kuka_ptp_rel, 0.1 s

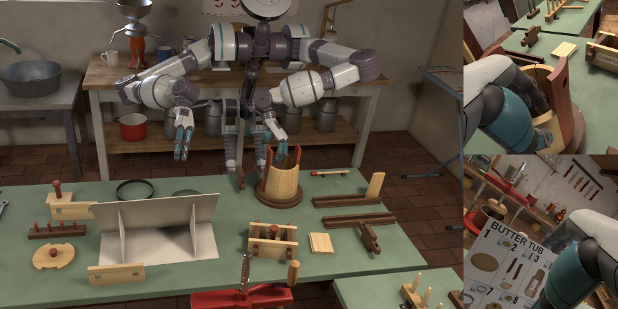R joints 66 65 -32 115 32 -69 47, 777 -431 312, 39 -13 -91, 90 -15 40, 119, tips 21 -14 152, 30 130 154, 6 130 155. L joints 123 20 -114 123 54 -91 160, 614 -49 163, 23 -26 -94, -70 -71 2, 23, tips 21 -36 153, 33 -79 154, 9 -79 154. Torso joints 481. Base. Camera 2053 -515 1121, -83 17 -54, 17 98 5

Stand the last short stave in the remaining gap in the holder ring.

L: GRIP(26.3)
L: SET_thumb({thumb_x -0.1, thumb_y -1.1, thumb_z 0.0})
